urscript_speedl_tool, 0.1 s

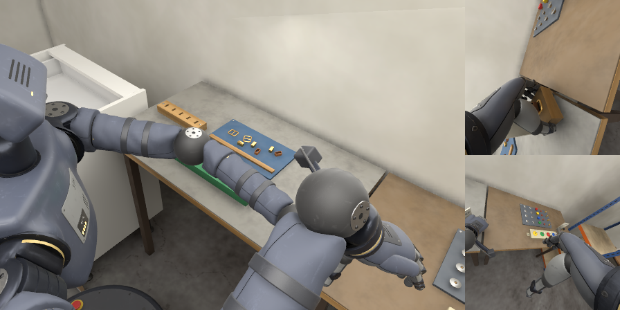R 210 469 280, 0 100 0, 98 0 22, 96, tips 15 -12 123, 21 106 124, 4 106 125, -13 107 122, -28 104 102. L 245 771 555, -5 92 38, -96 5 -27, 74, tips 16 -3 125, 21 -91 125, 4 -92 125, -12 -91 122, -27 -89 109. Base. Camera 802, 2 66 75, 100 -3 0

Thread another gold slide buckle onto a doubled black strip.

speedl(in_tool([0.000, 0.000, 0.000, 0.00, 0.00, 0.00]), a=5) # right
rq_move(0) # right
set_thumb([0.000, 0.000, 0.000]) # right
set_index([0.000, 0.000, 0.000]) # right
set_middle([0.000, 0.000, 0.000]) # right
set_ring([0.000, 0.000, 0.000]) # right
set_little([0.000, 0.000, 0.000]) # right
speedl(in_tool([-0.058, -0.014, 0.005, 0.13, 0.03, 0.32]), a=5) # left
rq_move(99) # left
set_thumb([0.000, 0.000, 0.000]) # left
set_index([0.000, 0.000, 0.000]) # left
set_middle([0.000, 0.000, 0.000]) # left
set_ring([0.000, 0.000, 0.000]) # left
set_little([0.000, 0.000, 0.000]) # left
set_base([0.000, 0.000, 0.00])
